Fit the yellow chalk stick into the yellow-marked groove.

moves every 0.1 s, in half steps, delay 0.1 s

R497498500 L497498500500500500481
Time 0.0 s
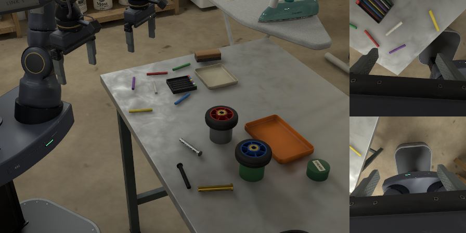C535 R432658526500600500446500416110e356606510 L470679609500600500447500415110e395608628

L495504491500496500500
L495516476500490500461
L492532460500482500500
L491544446500476500462
L491558439499470498500
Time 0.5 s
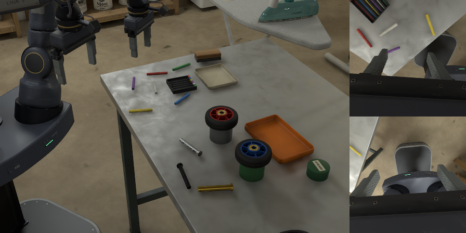C535 R432658526500600500446500416110e356606510 L469685602499600500456500410067e397608628

L491568439499466498472
L490576442500464500500
L493580448500462500500
L494576459499466498500
L492566470499470498500
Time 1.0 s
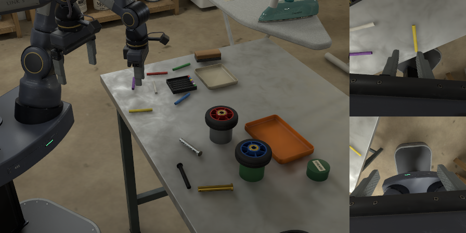C535 R432658526500600500446500416110e356606510 L467705587499600500487500401032e408609624

L494556479500476500500
L497544487500482500500
L497532492499486498500
L496520495499490498500
L496510498
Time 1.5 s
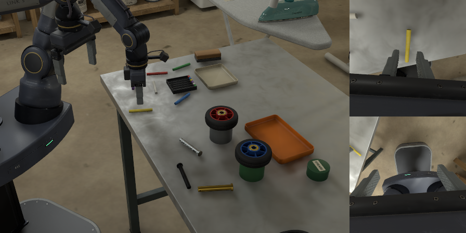C535 R432658526500600500446500416110e356606510 L467718583500600500506500400032e418611620

L497504500
hold
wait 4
L496496498
hold
hold
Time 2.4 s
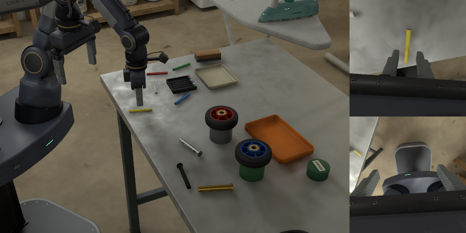C535 R432658526500600500446500416110e356606510 L467719582500600500507500400032e418611620

hold
L497508500502498499500
L498518501
L498526501
L498530501
L497528502
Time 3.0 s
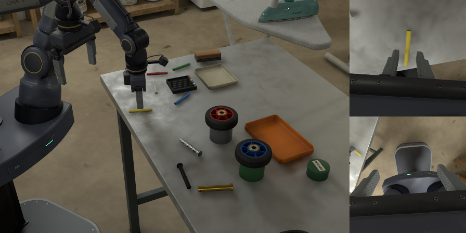C535 R432658526500600500446500416110e356606510 L467723582500600500508500400032e421612619

L498520501
L497512500
L497506500
hold
hold
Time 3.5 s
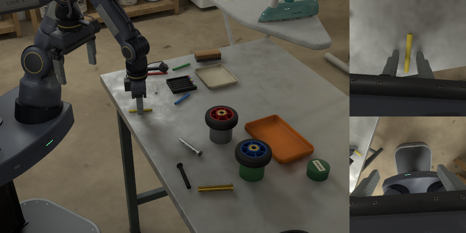C535 R432658526500600500446500416110e356606510 L467728583500600500508500400032e424613617

L499498498500500500468
hold
L497498500
hold
hold
hold
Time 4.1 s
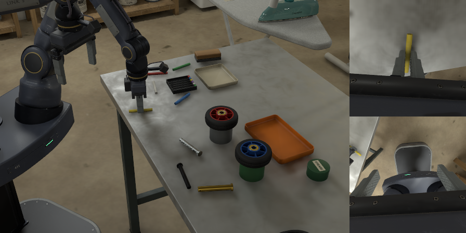C535 R432658526500600500446500416110e356606510 L467728583500600500508500400009e424613617

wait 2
L500480503
L505462509500498500500
L518452524500494500500
L533448543500492500500
L549454561500490500500
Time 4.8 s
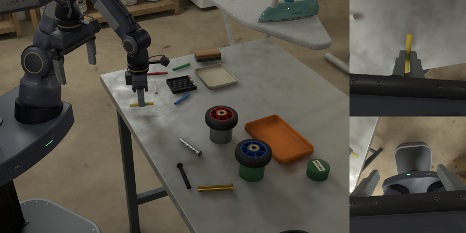C535 R432658526500600500446500416110e356606510 L469722585500600500510500401009e420612620

L558464572500488500500
L563478578500488500500
L563488578502490499500
L564498580502490499500
L563506578502490499500
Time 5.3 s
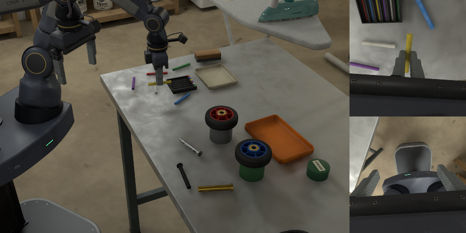C535 R432658526500600500446500416110e356606510 L485714605500600500520500402009e421613622

L556516570500490500500
L544522554500490500500
L532526541502492499500
L521526527500494497500
L510520513
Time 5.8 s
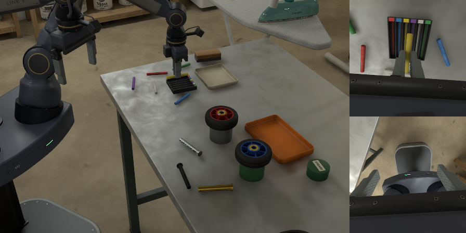C535 R432658526500600500446500416110e356606510 L499719622499600500529500404009e432619623

L502516506
L498508501
L497502500
hold
hold
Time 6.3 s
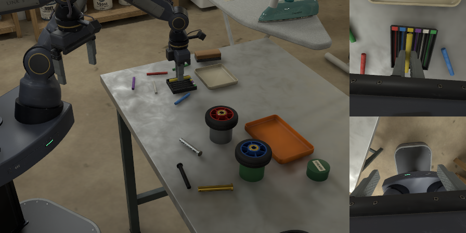C535 R432658526500600500446500416110e356606510 L501723624500600500530500405009e435621624

hold
L499502498
L499506498501498502500
L499508498
L497510500500500500500
L497510500
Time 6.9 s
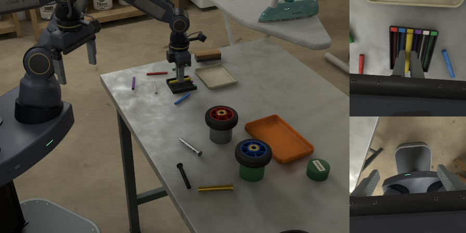C535 R432658526500600500446500416110e356606510 L501725624499600500531500405009e436622623

L497508500
L497506500
L497504500
hold
hold
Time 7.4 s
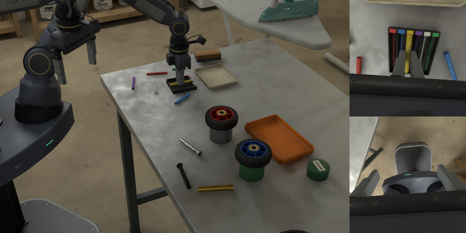C535 R432658526500600500446500416110e356606510 L501727624499600500531500405009e437623623

hold
L497498500500500500510
L497498500500500500507
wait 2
L497492500
L497482500
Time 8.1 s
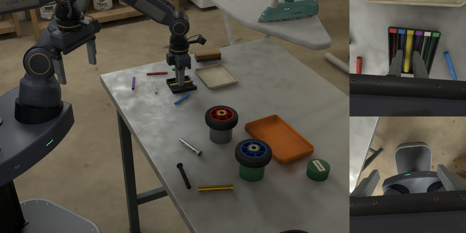C535 R432658526500600500446500416110e356606510 L501727624499600500531500405017e437623623

L499466498
L499448498
L497432500500500500516
L497422500
L497430500
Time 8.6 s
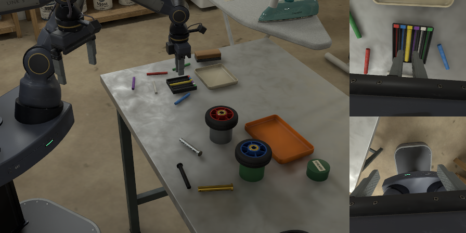C535 R432658526500600500446500416110e356606510 L501714624499600500531500405016e432620623

L499446498
L499466498
L497486500
hold
hold
